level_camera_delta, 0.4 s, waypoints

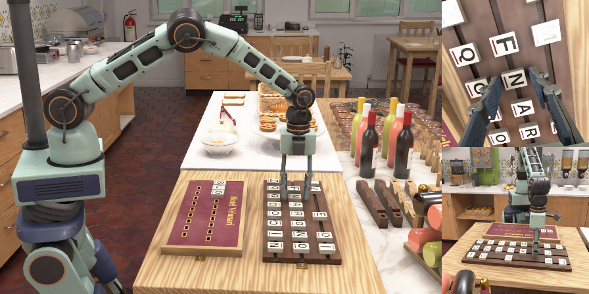R 206 594 1325, 0 100 0, 100 0 -8, 47. Base. Camera 629, 0 33 95, 100 1 0

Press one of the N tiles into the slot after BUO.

R500503500500500500479 B500500500
